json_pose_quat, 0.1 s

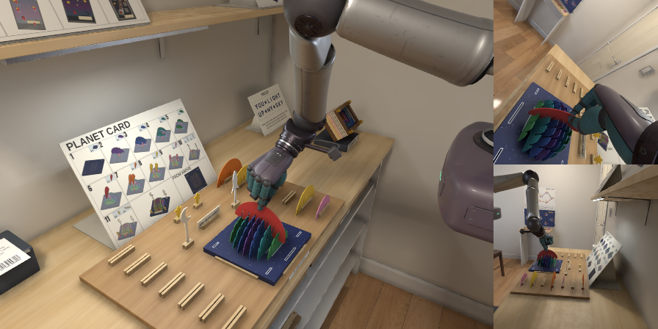R 502 45 143, 21 12 -97, 12 98 15, 0, tips 16 39 124, 17 51 126, 6 44 65, -10 42 58, -22 41 52. Base. Camera 151 656 632, 48 -74 -48, -84 -55 1
{"arm": {"position": [0.502, 0.045, 0.143], "rotation": [0.103, 0.065, 0.990, 0.067], "gripper": 0.000, "thumb": [0.016, 0.039, 0.124], "index": [0.017, 0.051, 0.126], "middle": [0.006, 0.044, 0.065], "ring": [-0.010, 0.042, 0.058], "little": [-0.022, 0.041, 0.052]}, "base": [0.000, 0.000, 0.000]}

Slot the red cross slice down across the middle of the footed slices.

{"arm": {"position": [0.500, 0.044, 0.140], "rotation": [0.102, 0.065, 0.990, 0.066], "thumb": [0.017, 0.047, 0.122], "index": [0.018, 0.044, 0.123], "ring": [-0.010, 0.041, 0.058], "little": [-0.021, 0.040, 0.053]}}
